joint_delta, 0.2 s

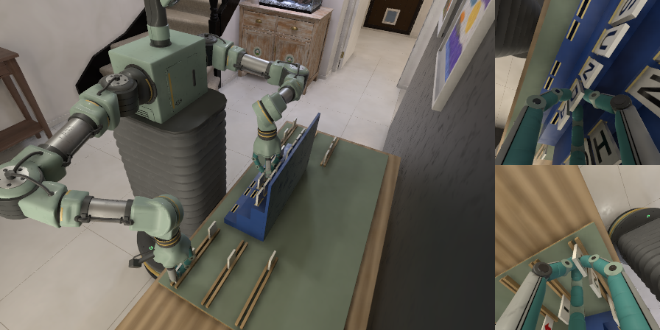R joints 80 79 -96 114 -126 88 70, 388 -441 66, 5 0 -100, -49 87 -3, 2, tips 0 -8 146, 11 7 147, -6 2 146. L joints 84 10 -86 102 -140 118 111, 451 -24 137, 9 3 -100, 51 86 7, 20, tips 0 18 147, 16 -9 147, -16 -8 146. Torso joints 369. Base. Camera 704 -700 804, -33 67 -67, 88 48 4

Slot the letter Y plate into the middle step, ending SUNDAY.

R523503511509502537486498t500512494i481489488m515493490 L521511510513516514495501t500500500i500500500m500500500 B500500500
